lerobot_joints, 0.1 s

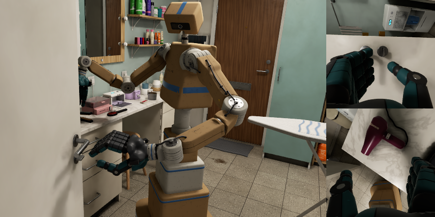R joints 41 21 86 31 -106 120, 650 -246 178, 28 16 -95, -23 -95 -23, 156, tips 0 -96 181, 43 93 184, 14 93 184, -14 93 184, -43 93 184. L joints -12 62 79 -18 36 77, 535 558 176, 91 -38 -17, -17 1 -98, 38, tips 0 33 180, 43 -31 184, 14 -31 184, -14 -31 184, -43 -31 184. Torso joints 554. Camera 597 1484 621, -29 -92 -27, -96 29 5
{"right_j1.pos": 40.8, "right_j2.pos": 21.3, "right_j3.pos": 85.8, "right_j4.pos": 30.5, "right_j5.pos": -105.8, "right_j6.pos": 119.9, "right_grip.pos": 100, "right_thumb_x.pos": 0.0, "right_thumb_y.pos": -95.8, "right_thumb_z.pos": 180.6, "right_index_x.pos": 42.7, "right_index_y.pos": 92.9, "right_index_z.pos": 183.7, "right_middle_x.pos": 14.2, "right_middle_y.pos": 92.9, "right_middle_z.pos": 183.7, "right_ring_x.pos": -14.2, "right_ring_y.pos": 92.9, "right_ring_z.pos": 183.7, "right_little_x.pos": -42.7, "right_little_y.pos": 92.9, "right_little_z.pos": 183.7, "left_j1.pos": -11.7, "left_j2.pos": 62.0, "left_j3.pos": 78.9, "left_j4.pos": -18.0, "left_j5.pos": 36.1, "left_j6.pos": 77.3, "left_grip.pos": 24, "left_thumb_x.pos": 0.0, "left_thumb_y.pos": 33.2, "left_thumb_z.pos": 180.4, "left_index_x.pos": 42.7, "left_index_y.pos": -30.7, "left_index_z.pos": 184.0, "left_middle_x.pos": 14.2, "left_middle_y.pos": -30.7, "left_middle_z.pos": 184.0, "left_ring_x.pos": -14.2, "left_ring_y.pos": -30.7, "left_ring_z.pos": 184.0, "left_little_x.pos": -42.7, "left_little_y.pos": -30.7, "left_little_z.pos": 184.0, "t1.pos": 553.7}

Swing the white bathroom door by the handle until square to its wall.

{"right_j1.pos": 40.9, "right_j2.pos": 21.2, "right_j3.pos": 85.7, "right_j4.pos": 30.4, "right_j5.pos": -105.7, "right_j6.pos": 119.8, "right_grip.pos": 100, "right_thumb_x.pos": 0.0, "right_thumb_y.pos": -95.8, "right_thumb_z.pos": 180.6, "right_index_x.pos": 42.7, "right_index_y.pos": 92.8, "right_index_z.pos": 183.7, "right_middle_x.pos": 14.2, "right_middle_y.pos": 92.8, "right_middle_z.pos": 183.7, "right_ring_x.pos": -14.2, "right_ring_y.pos": 92.8, "right_ring_z.pos": 183.7, "right_little_x.pos": -42.7, "right_little_y.pos": 92.8, "right_little_z.pos": 183.7, "left_j1.pos": -11.4, "left_j2.pos": 73.9, "left_j3.pos": 81.6, "left_j4.pos": -35.8, "left_j5.pos": 36.8, "left_j6.pos": 104.1, "left_grip.pos": 28, "left_thumb_x.pos": 0.0, "left_thumb_y.pos": 36.3, "left_thumb_z.pos": 180.3, "left_index_x.pos": 42.7, "left_index_y.pos": -33.0, "left_index_z.pos": 183.9, "left_middle_x.pos": 14.2, "left_middle_y.pos": -33.0, "left_middle_z.pos": 183.9, "left_ring_x.pos": -14.2, "left_ring_y.pos": -33.0, "left_ring_z.pos": 183.9, "left_little_x.pos": -42.7, "left_little_y.pos": -33.0, "left_little_z.pos": 183.9, "t1.pos": 553.7}
